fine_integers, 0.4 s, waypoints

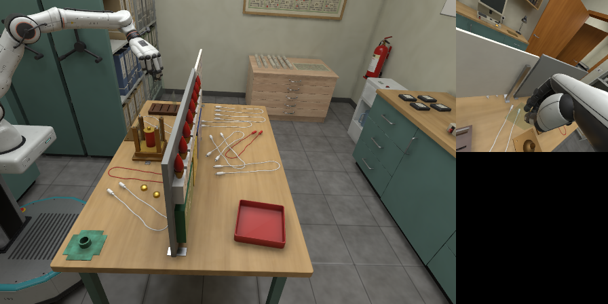R 682 341 277, 13 -3 -99, 73 -68 12, 0, tips 21 56 176, 34 76 178, 9 77 178, -14 60 79, -31 60 72. Base. Camera 993 -990 753, 5 82 -57, 100 -2 6
68158,34084,27673,27978,12211,1670,0,2141,5610,17646,3354,7617,17799,874,7661,17776,-1399,6003,7939,-3115,5961,7193,0,0,0

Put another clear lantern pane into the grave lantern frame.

68764,24101,29145,29955,6024,1949,0,2243,6963,17140,3176,6839,17514,821,6987,17464,-1420,6035,7921,-3062,5959,7176,6,11,-3
